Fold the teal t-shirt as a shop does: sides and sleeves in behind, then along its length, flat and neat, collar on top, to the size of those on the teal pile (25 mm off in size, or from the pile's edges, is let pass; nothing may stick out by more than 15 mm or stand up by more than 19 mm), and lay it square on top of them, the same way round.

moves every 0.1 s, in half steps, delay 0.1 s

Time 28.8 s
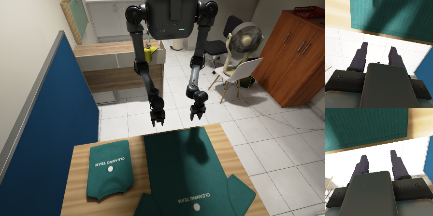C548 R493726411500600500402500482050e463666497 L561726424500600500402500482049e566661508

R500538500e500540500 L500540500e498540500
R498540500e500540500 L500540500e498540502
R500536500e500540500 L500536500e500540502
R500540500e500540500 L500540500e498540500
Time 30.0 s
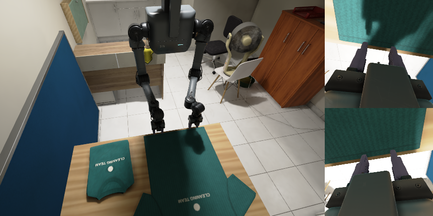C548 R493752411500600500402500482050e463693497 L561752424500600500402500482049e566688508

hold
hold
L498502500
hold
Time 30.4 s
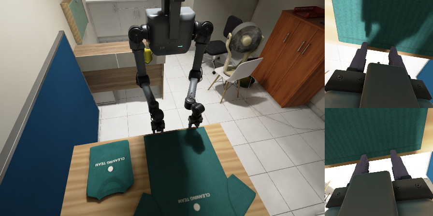C548 R493753411500600500402500482050e463695497 L561753424500600500402500482049e567690507

hold
Le506506509
hold
Le511510516
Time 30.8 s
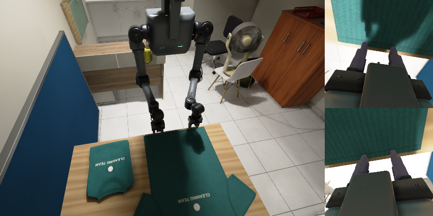C548 R493753411500600500402500482050e463695497 L561753424500600500402500482049e567690508

hold
Le509508516
hold
R500502500 Le507506515
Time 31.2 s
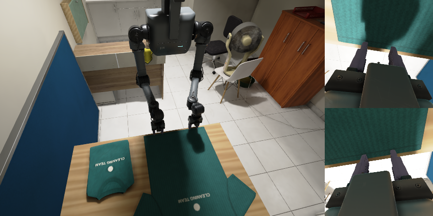C548 R493753411500600500402500482050e463695497 L561753424500600500402500482049e570692511

R500506500 L500506500
R500512500 L502512500
R498516498500498500500 L498516498
R497520496 L498520498498500500500
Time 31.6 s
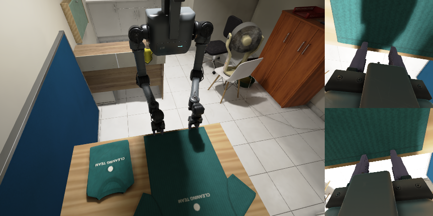C548 R493755411500600500402500482050e463695497 L561755424500600501402500482049e571692512

R498522498 L500522498
R498522500 L502522500
R498522498 L500522498
R498522498 L498522498
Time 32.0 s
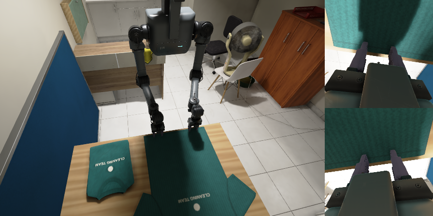C548 R492760411500600500402500481050e463695496 L561759424500600500402500482049e569692512

R500516498 L500516498
R500512500 L502510498
L502506500
hold
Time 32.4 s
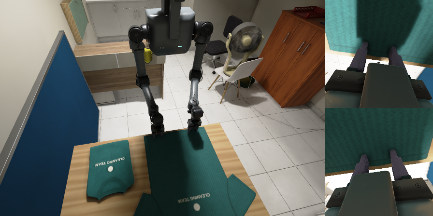C548 R492763411500600500402500481050e463694496 L561762423500600500402500482049e568692511

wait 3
R500504500 L500504502
R500506500 L500506500
R500508502 L500508500
R500510502 L500510502
R498512502 L501512504
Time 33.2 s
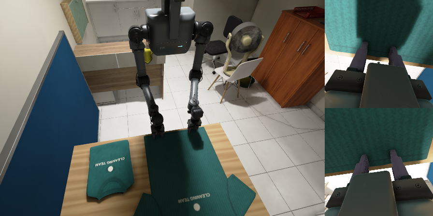C548 R492763410500600500402500481050e463694495 L561763423500600500402500482049e568692511

R498514502 L501514504
hold
R499514504500500500500
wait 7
R499510504 L501510504
R499506504500500500495 L501506504498498500496
R501506504 L498506502
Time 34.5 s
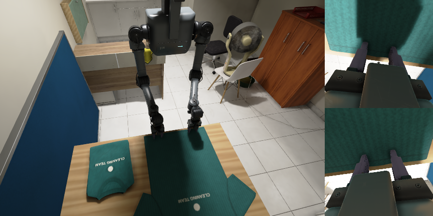C548 R492763410500600500402500481050e463694495 L561763423500600500402500482049e568692511

R503506504500500500490 L496506503500500500490
R505506505 L495506503
R505506505500500500490 L495506503500500500490
R505506505 L495506503
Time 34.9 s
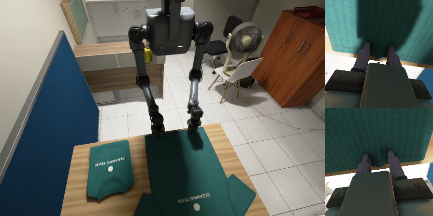C548 R493763410500600500402500481040e464694495 L560762423500600500402500482039e568692511

R505506505500500500494 L495506503500500500495
R505506505 L495506503
R505506505500500500495 L495506503500500500495
R505506505 L495506503
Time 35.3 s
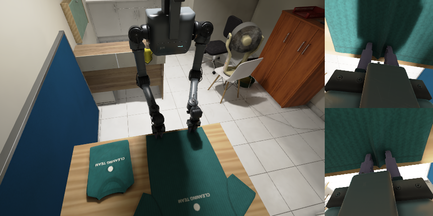C548 R494763410500600500402500481030e464694495 L559762423500600499402500482030e568692511

R505506505502500500495 L495506503500500500495
R506506507 L495506503
R503506505500500500494 L495506503502500500494
R505506505 L493506504
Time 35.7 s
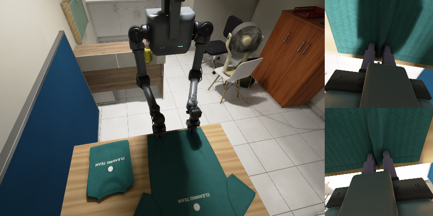C548 R495763411500600500402500481021e464694495 L558762422500600499402500482021e567691511

R505506505500500500495 L495506503500500500495
R506506507 L495506505
R506506507502500500496 L495506505500500502497
R505506505 L493506504
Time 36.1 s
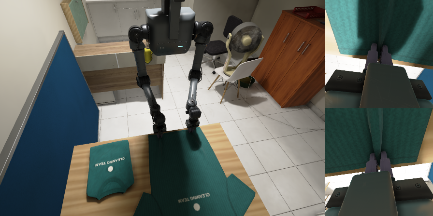C548 R496763411500600499402500481011e464694495 L557762422500600499402500481011e567691510

R505506505 L493506504
R506506507 L493506504
R507506507
L495506505
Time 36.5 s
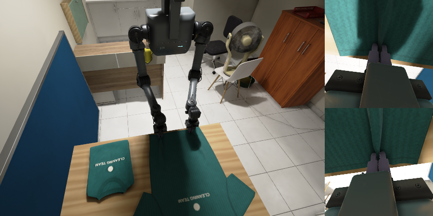C548 R497763411500600500402500482007e465694495 L556762422500600499402499481007e566691510

hold
R501506504500500500500
hold
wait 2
R502504508 L500504508
